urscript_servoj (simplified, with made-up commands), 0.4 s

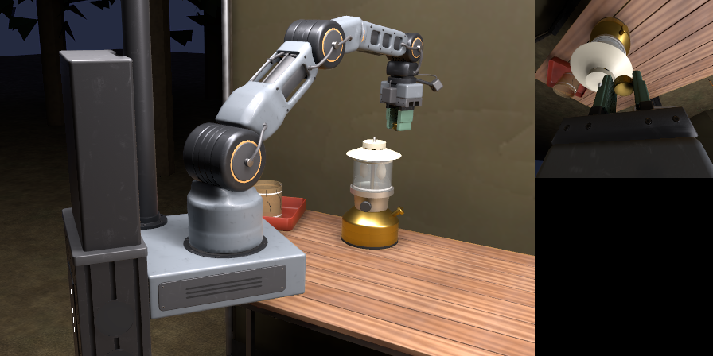R joints -25 46 53 0 81 -164, 591 249 316, -1 0 -100, 16 -99 0, 28. Torso joints 526. Base. Camera -268 -1052 588, 35 90 -26, 93 -36 1
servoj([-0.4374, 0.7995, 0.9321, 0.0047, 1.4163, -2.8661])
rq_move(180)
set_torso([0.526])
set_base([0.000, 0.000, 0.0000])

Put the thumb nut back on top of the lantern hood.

servoj([-0.5418, 0.7634, 1.0109, -0.0003, 1.3718, -2.9290])
rq_move(255)
